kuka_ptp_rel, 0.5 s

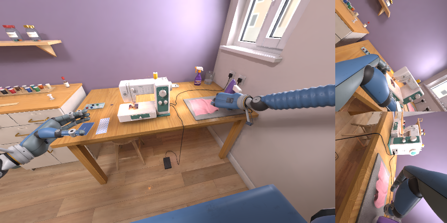R joints 138 68 11 107 -34 15 -106, 748 -575 853, 71 -40 -57, 52 85 6, 36, tips 27 32 198, 27 117 200, 11 70 120, -18 65 106. L joints 129 68 6 112 82 -47 -87, 630 340 940, 25 -97 -3, -97 -25 3, 154, tips 26 17 196, 37 -167 198, 7 -168 200, -22 -169 194. Torso joints 167. Camera 103 -18 1345, 78 -16 -60, -20 -98 0

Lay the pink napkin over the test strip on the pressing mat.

R: PTP_REL {A1 19.10, A2 -3.38, A3 -15.26, A4 7.32, A5 5.00, A6 -1.02, A7 -1.30}
L: PTP_REL {A1 -0.14, A2 -0.09, A3 0.10, A4 -0.07, A5 0.05, A6 -0.03, A7 0.04}
